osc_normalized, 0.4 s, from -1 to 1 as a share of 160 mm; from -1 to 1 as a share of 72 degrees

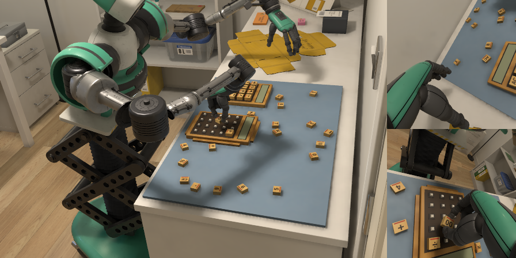R 428 -27 75, 4 -1 -100, -86 52 -4, 7, tips 15 30 124, 15 61 125, 6 45 62, -10 43 56, -22 42 51. L 555 385 143, -2 0 -100, -83 56 1, 96, tips 15 12 123, 21 -106 124, 4 -106 125, -12 -107 122, -28 -104 102. Base. Camera 803 -1206 844, -31 78 -55, 95 31 -9

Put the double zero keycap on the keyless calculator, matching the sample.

[-0.350, 0.211, -0.065, -0.002, -0.005, 0.282, 1.00, 0.000, 0.000, 0.000, 0.000, 0.000, 0.000, 0.000, 0.000, 0.000, 0.000, 0.000, 0.000, 0.000, 0.000, 0.000, 0.000, 0.000, 0.000, 0.000, 0.000, 0.000, -1.00, 0.000, 0.000, 0.000, 0.000, 0.000, 0.000, 0.000, 0.000, 0.000, 0.000, 0.000, 0.000, 0.000, 0.000, 0.000, 0.000, 0.000, 0.000]
